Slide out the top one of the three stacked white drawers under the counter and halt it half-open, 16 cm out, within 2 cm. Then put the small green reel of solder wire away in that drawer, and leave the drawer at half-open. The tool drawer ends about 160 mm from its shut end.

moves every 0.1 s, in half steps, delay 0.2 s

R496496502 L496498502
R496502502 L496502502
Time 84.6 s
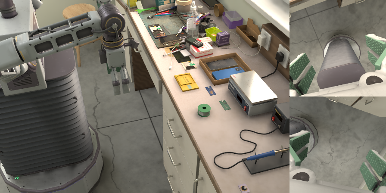C540 R471669475499600500524500403112e375629450 L450668594500600499525499403112e400627681

R496514502e504516500 L498514501e503518497
R498530501e504534500 L498530501e503536497
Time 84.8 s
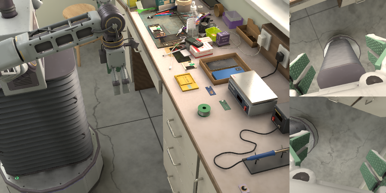C540 R471669475499600500524500403112e375629450 L450668594500600499525499403112e400627681

R498544501e506548500 L498546501e504550498
R499550503e506550498 L498552501e504550500
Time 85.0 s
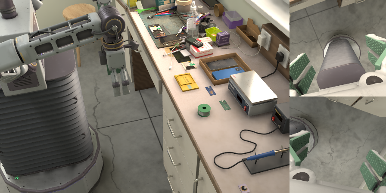C540 R471673475499600500524500403112e375632450 L450672594500600499525499403112e401630681

R497544503e504544498 L497546503e502546499
R496540502e503542501 L497542503e502544499
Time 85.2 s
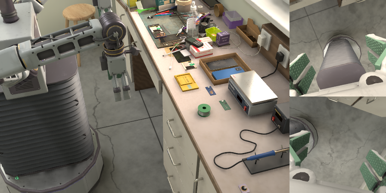C540 R471678475499600500524500403112e376638450 L450677594500600499525499403112e401635681

R496536502e503542501 L496536502e501544497
R496540502e504544500 L498540501e503546497
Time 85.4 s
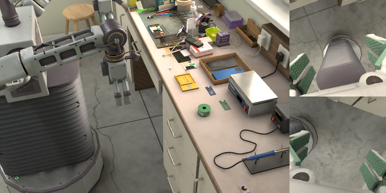C540 R471683475499600500524500403112e375642450 L450682594500600499525499403112e401640681

R498540501e504544500 L498540501e503544497
R498538501e504542500 L498540501e503544497
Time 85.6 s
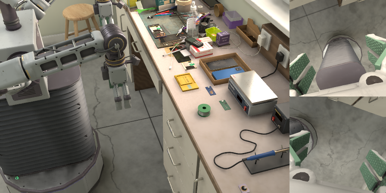C540 R471687475499600500524500403112e375647450 L450686594500600499525499403112e401644681

R498528501e505538502 L496528502e500540496
R496514502e506526504 L496514502e500528496
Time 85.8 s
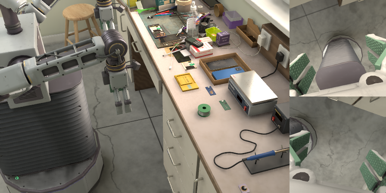C540 R471692475499600500524500403112e375651450 L450691594500600499525499403112e401649681

hold
hold
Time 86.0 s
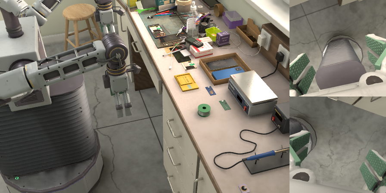C540 R471694475499600500524500403112e375654450 L450693594500600499525499403112e400652681

hold
hold
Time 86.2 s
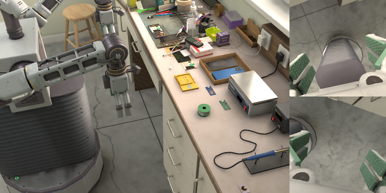C540 R471694475499600500524500403112e375654450 L450693594500600499525499403112e400652681

R503504507502504499460
R506510515504510498460
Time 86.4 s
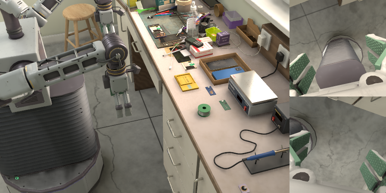C540 R471694475499600500524500403112e375654450 L450693594500600499525499403112e400652681

R512522523505520496460
R517530530507526495460
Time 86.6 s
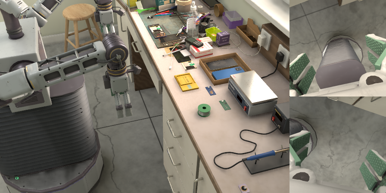C540 R472695475499600501522501403108e376654450 L450693594500600499525499403112e400652681

R522536538508532494462
R526540541508534494500
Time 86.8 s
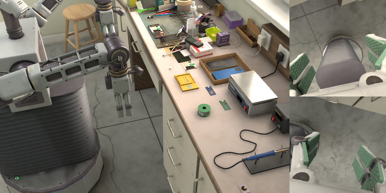C540 R474699479501600503512503401062e377655450 L450693594500600499525499403112e400652681

R526542543508536494500
R525542544510536494500e518494508
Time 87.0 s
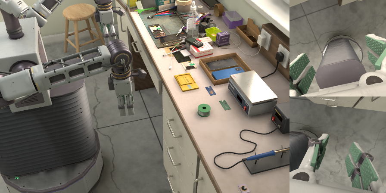C540 R477703483504600506500506400045e379654450 L450693594500600499525499403112e400652681

R525540546510536494500e519492509
R526540543510536494500e521494509
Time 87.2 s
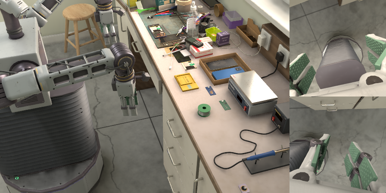C540 R480708487506599508487509401045e381654451 L450693594500600499525499403112e400652681

R526540543510536494500e523496508
R526542543510536494500e523494508
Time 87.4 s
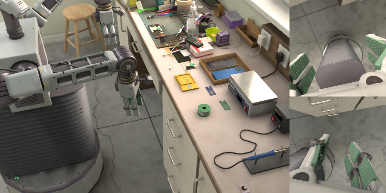C540 R483712492510599510474512404045e383653452 L450693594500600499525499403112e400652681

R526542543510536492500e524492512
R526542543510536492500e525490514
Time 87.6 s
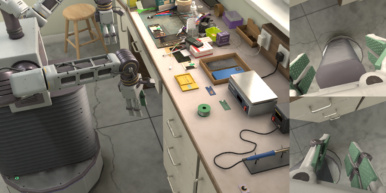C540 R486717496513598512462516409045e385652453 L450693594500600499525499403112e400652681

R526540543510536494500e528488516
R526540543510536494500
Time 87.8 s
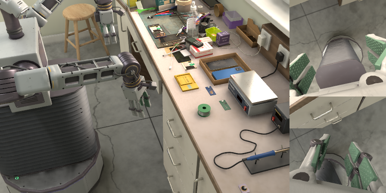C540 R488721499516598513454519413045e386651454 L450693594500600499525499403112e400652681

R526542543510536494500
R526542543510538494500
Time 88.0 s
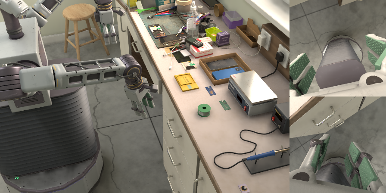C540 R492727505521597514441524423045e390649457 L450693594500600499525499403112e400652681

R526540543510536494500
R526542543510536492500e541488531
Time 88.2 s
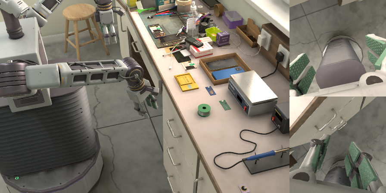C540 R495730508524596514434527430045e392648458 L450693594500600499525499403112e400652681

R528542542510536492500e546504518
R529548540510536494500e551514514
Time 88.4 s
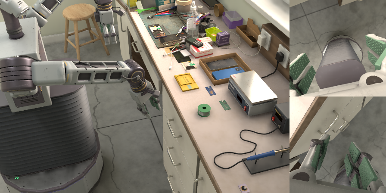C540 R499736513529595514424531443045e398646463 L450693594500600499525499403112e400652681

R535560538510536494500e561520518
R537572532508534494500e568522524
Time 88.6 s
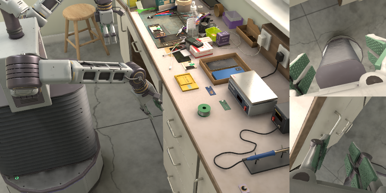C540 R502742517532594513418535454045e403647464 L450693594500600499525499403112e400652681

R537574526508528494500e569532519
R531568518507520495500e560530519
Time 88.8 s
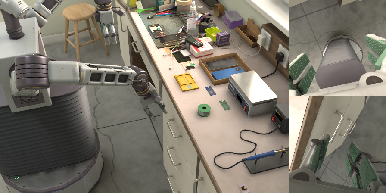C540 R506749521535593511414537466045e410649467 L450693594500600499525499403112e400652680

R523552510505514496500e544522519
R515534505503508497500e531518511
